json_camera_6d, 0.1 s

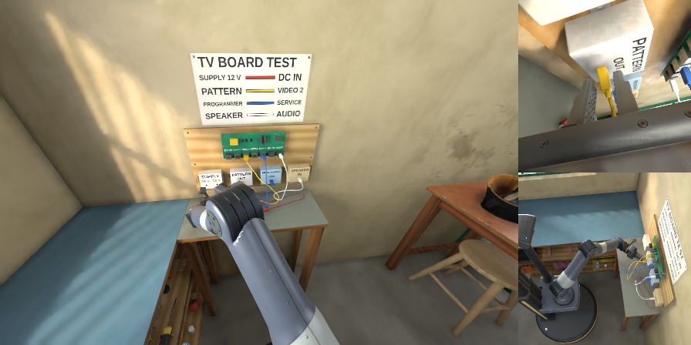R -89 62 783, 60 -43 67, -1 -84 -54, 24. Base. Head -8 32. Camera 1358, 0 -85 -53
{"arm": {"position": [-0.089, 0.062, 0.783], "rotation": [-0.799, -0.318, 0.511, -0.007, -0.844, -0.536], "gripper": 0.024}, "base": [0.000, 0.000, 0.000], "head": [-0.138, 0.558]}

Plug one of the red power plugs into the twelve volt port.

{"arm": {"position": [-0.100, 0.072, 0.767], "rotation": [-0.799, -0.323, 0.508, 0.001, -0.844, -0.536], "gripper": 0.024}, "base": [0.000, 0.000, 0.000], "head": [-0.138, 0.559]}
